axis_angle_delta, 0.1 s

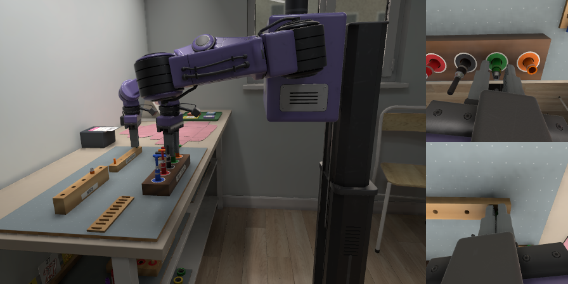R 637 -243 853, 0 0 -100, 20 -98 0, 6. L 429 -50 884, 0 0 -100, -22 -98 0, 25. Base. Camera 158 915 1183, 13 -96 -26, -99 -13 -3

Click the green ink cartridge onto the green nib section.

right position: 0.0 0.0 0.0; rotation: 0.41 0.91 -0.02 0.1; gripper: 0.0
left position: 0.1 0.0 0.1
base: 0.0 0.0 0.0
